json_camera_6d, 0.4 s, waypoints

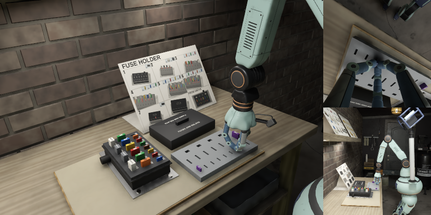R 249 129 855, 3 87 50, -82 30 -48, 0, tips 0 -10 146, 4 5 144, -5 5 144. Base. Camera 555, -6 -89 -44
{"arm": {"position": [0.249, 0.129, 0.855], "rotation": [0.566, 0.395, -0.724, -0.824, 0.300, -0.480], "gripper": 0.000, "thumb": [0.000, -0.010, 0.146], "index": [0.004, 0.005, 0.144], "middle": [-0.005, 0.005, 0.144]}, "base": [0.000, 0.000, 0.000]}

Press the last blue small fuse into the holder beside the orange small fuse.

{"arm": {"position": [0.249, 0.124, 0.853], "rotation": [0.566, 0.395, -0.724, -0.824, 0.300, -0.480], "gripper": 0.031, "thumb": [0.000, 0.018, 0.126], "index": [-0.024, -0.014, 0.116], "middle": [0.022, -0.013, 0.117]}, "base": [0.000, 0.000, 0.000]}
